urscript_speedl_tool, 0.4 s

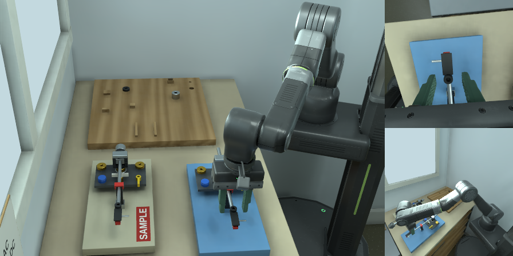R 127 775 842, -1 100 1, -100 -1 -10, 44. Base. Camera 888, 2 55 83, 100 -4 0

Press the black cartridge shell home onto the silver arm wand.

speedl(in_tool([-0.001, -0.002, 0.027, -0.66, 0.02, -0.06]), a=5)
rq_move(153)
set_base([0.000, 0.000, 0.000])
